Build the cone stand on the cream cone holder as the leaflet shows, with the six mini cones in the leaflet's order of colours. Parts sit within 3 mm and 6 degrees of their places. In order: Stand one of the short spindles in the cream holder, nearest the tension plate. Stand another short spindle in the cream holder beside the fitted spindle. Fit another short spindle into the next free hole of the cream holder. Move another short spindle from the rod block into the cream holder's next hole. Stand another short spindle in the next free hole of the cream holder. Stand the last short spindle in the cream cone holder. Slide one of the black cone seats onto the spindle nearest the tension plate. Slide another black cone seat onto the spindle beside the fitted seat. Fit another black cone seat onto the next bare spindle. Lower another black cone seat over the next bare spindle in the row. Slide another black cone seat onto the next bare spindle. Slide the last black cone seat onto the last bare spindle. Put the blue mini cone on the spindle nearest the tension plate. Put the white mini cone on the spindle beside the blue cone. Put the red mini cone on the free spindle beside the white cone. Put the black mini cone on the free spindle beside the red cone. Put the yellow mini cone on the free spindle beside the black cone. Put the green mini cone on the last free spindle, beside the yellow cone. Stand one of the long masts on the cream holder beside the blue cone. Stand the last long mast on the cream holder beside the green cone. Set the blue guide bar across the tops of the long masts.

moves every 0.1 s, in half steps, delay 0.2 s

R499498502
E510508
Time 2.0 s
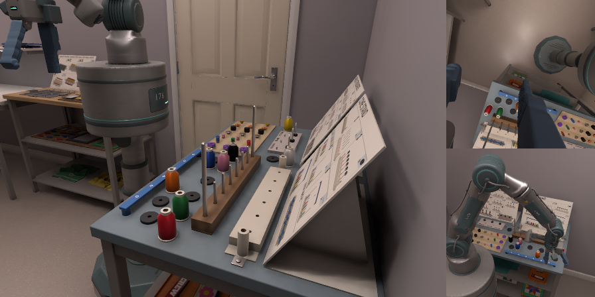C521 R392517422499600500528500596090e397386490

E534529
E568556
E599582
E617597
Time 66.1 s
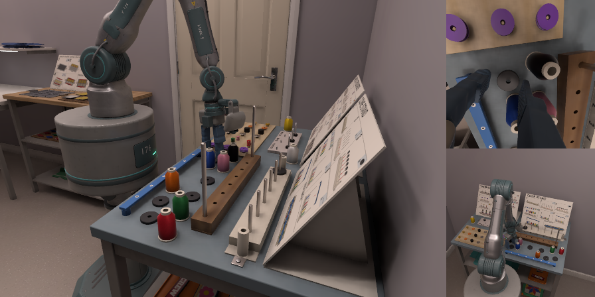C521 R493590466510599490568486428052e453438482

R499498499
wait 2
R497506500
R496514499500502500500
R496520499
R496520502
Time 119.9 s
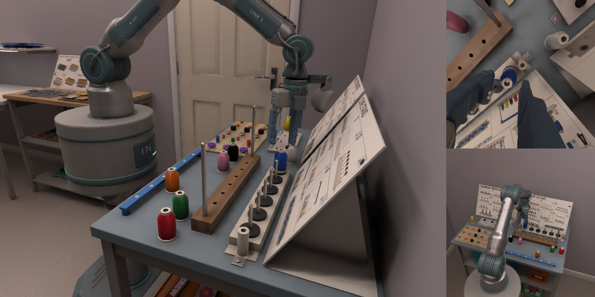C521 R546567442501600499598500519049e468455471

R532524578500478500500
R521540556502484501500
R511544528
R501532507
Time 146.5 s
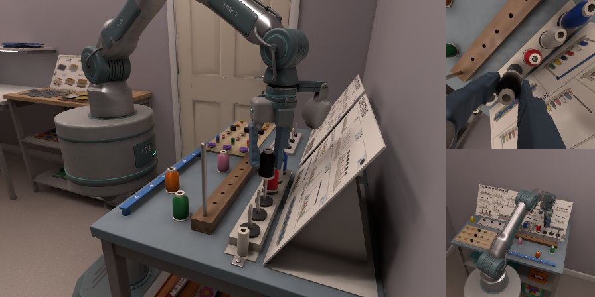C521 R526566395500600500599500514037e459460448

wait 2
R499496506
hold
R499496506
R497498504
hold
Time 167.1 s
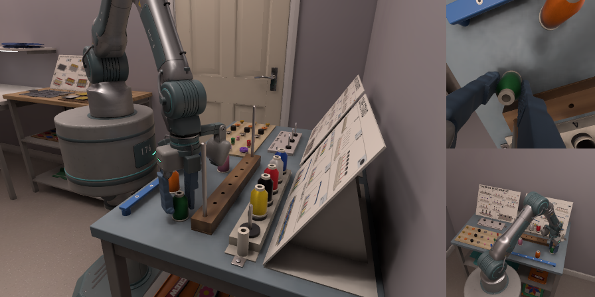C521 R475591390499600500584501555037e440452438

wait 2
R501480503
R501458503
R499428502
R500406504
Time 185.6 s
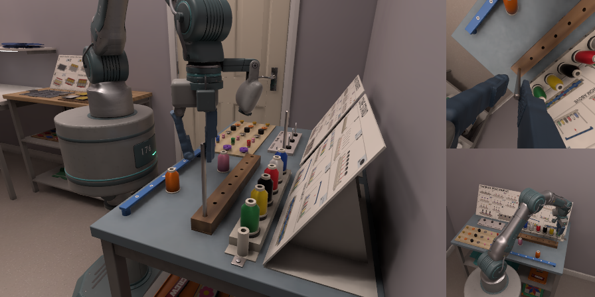C521 R487554378500600500599500515018e436444444

hold
hold
R499484504
R499470504
R498456502
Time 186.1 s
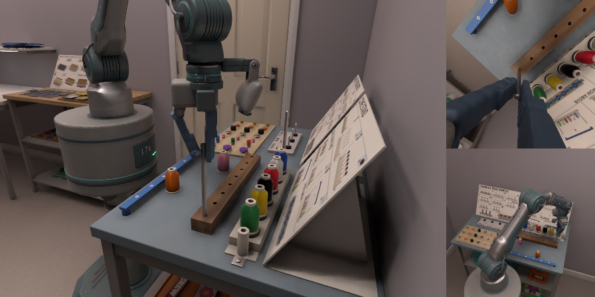C521 R487554378500600500599500515008e436444444

R500448500
R512436488
R528430474
R547450452
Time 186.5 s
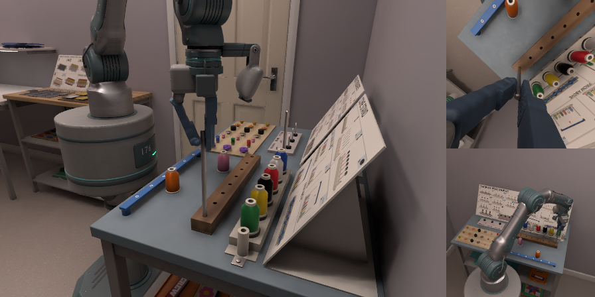C521 R487546378500600500599500515008e434442446

R562476436
R569494429
R564500435
R543510458
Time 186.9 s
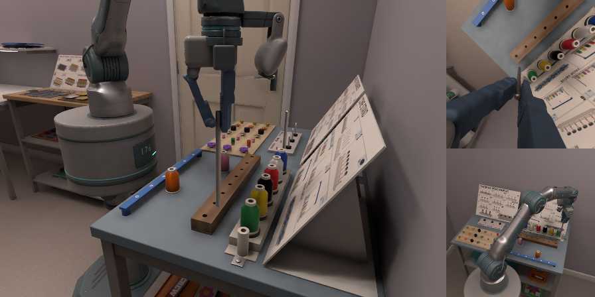C521 R497536368499600500599501515008e440450440

R521518483
R507512497
hold
hold
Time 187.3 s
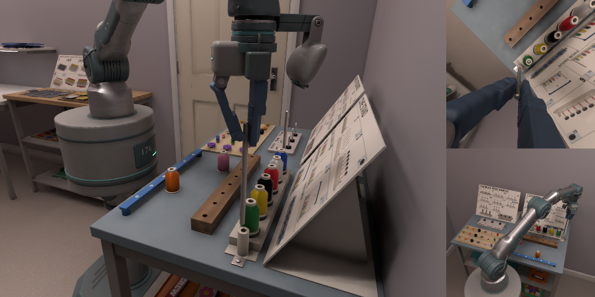C521 R507538357499600500599501515008e448465432

hold
hold
R497502504
R499506504
R499510504
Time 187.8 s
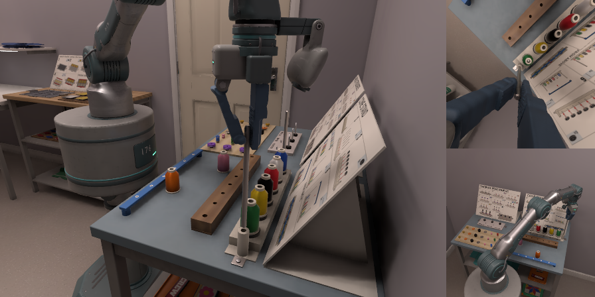C521 R507539357500600500599500515008e448465432

R497512504
R497518504
R497524504
R497536504
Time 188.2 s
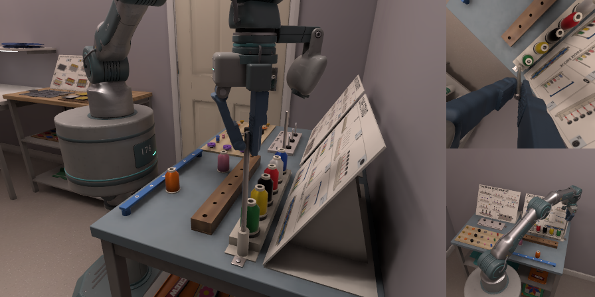C521 R507542357500600500599500515008e448466431

R497544504
R500538502
R500526502
R497516504
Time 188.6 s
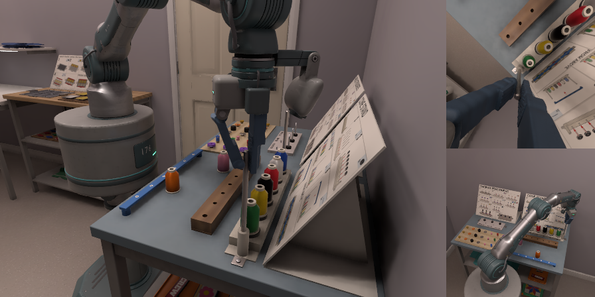C521 R507551357500600500599500515008e449467431

R497508504
R497500504
hold
hold
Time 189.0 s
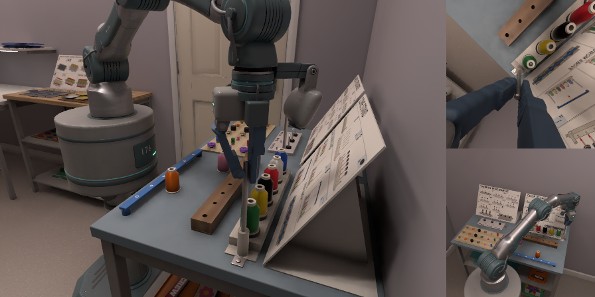C521 R507554357500600500599500515008e449469430

R500500502500502500511
hold
hold
R497498504
R497488504
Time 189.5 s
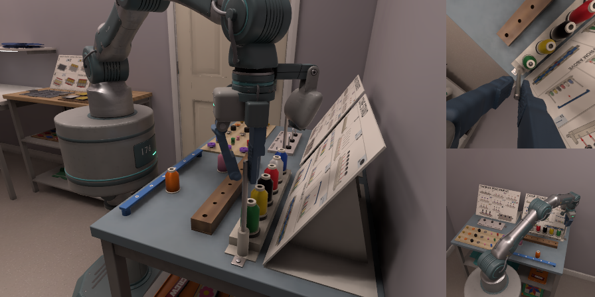C521 R507555357500600500599500514020e449469430

R501474504
R501450504
R499424504
R487426522500502500514
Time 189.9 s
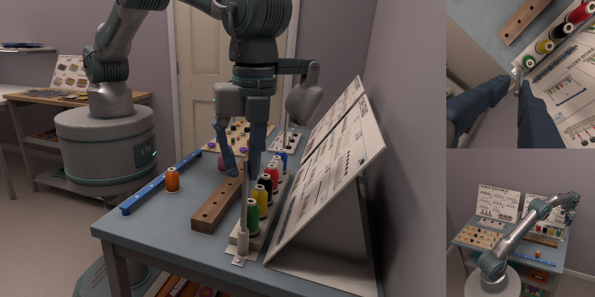C521 R508552357500600500599500514020e449468430

R464458558500510500500
R446486584500516500500
R440494592500518500500
R441496592500518500500
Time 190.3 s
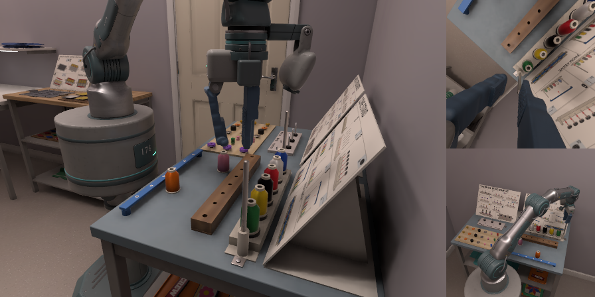C521 R503541365500600499600500509033e445458436

R442498590500518502500
R442498592502518502500
R441498592502516500500
R442496592502516500500
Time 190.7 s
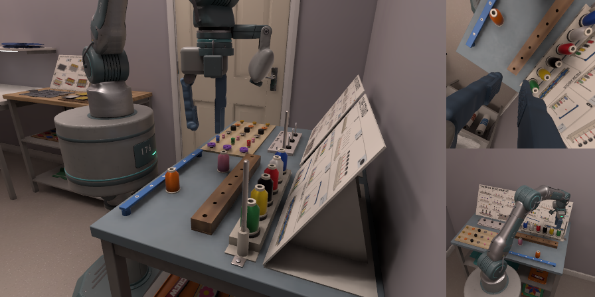C521 R491540384500600499600500495034e435440450

R442496592500518502500
R443496590500518502500
R442496591502516502500
R440502589502518500500
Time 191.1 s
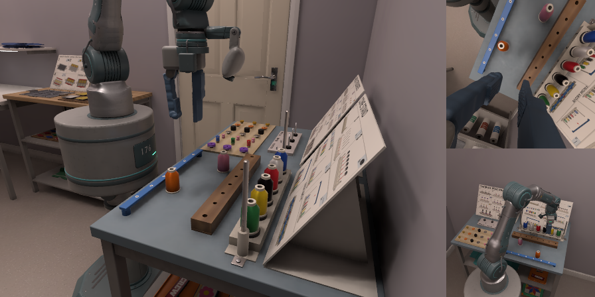C521 R478541404500600498598500482034e425428464

R442510589502522500500
R446526585501520502500
R454546573501514502500
R465570557502508499500
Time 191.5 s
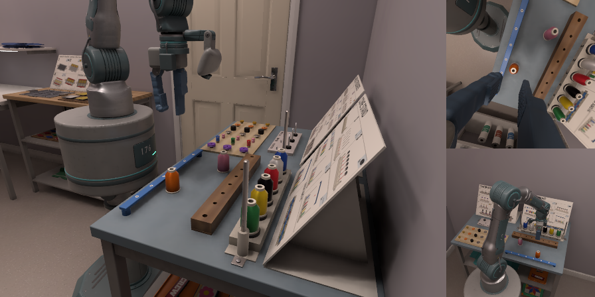C521 R466542423501600499595499468034e414421477

R476588537502504499500
R485596521
R493600509
R497600503
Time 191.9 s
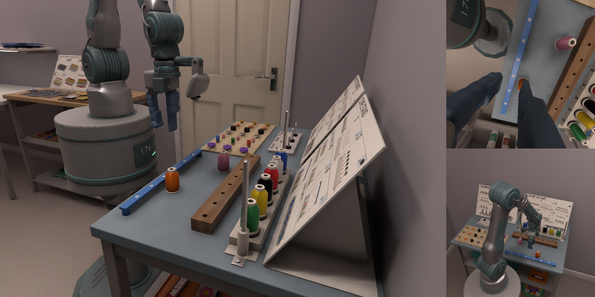C521 R459559434501600499593499463034e415421478

R498596501
R497580503
R497554503
R499528503
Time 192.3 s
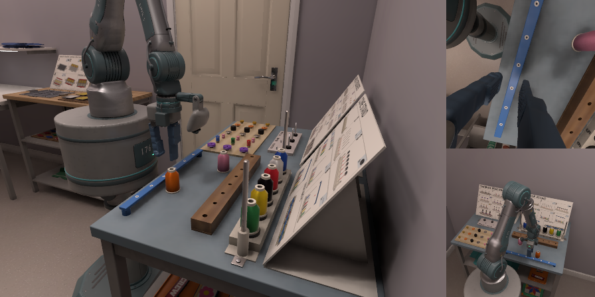C521 R459581434500600500593500463034e429430464

hold
hold
hold
R498498501
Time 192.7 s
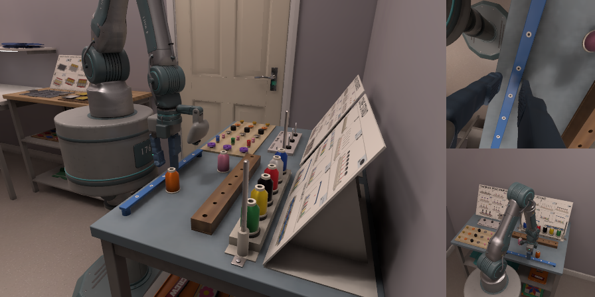C521 R459587434501600500593499463034e434434459

R498502501
R498508501
R498518501
R498526501
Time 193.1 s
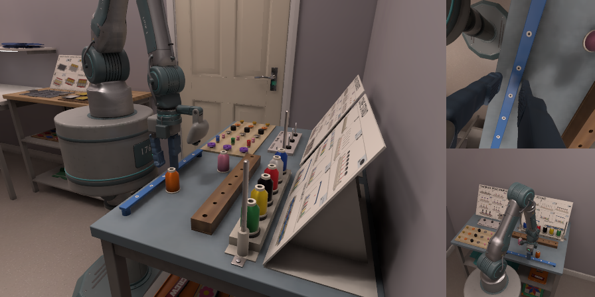C521 R459588434501600500593499463034e434435459

R499528503
R497522503
R495516504498500501500
R495510504
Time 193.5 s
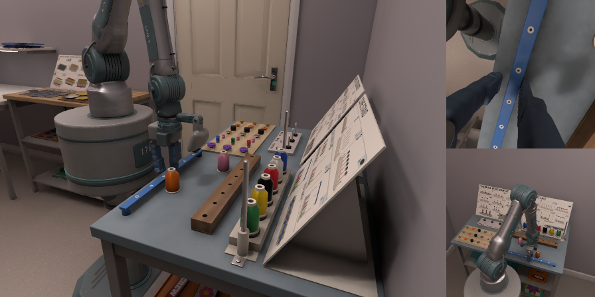C521 R459594434501600500593499463034e438438455

R497506503
R498500501500500500500
hold
hold
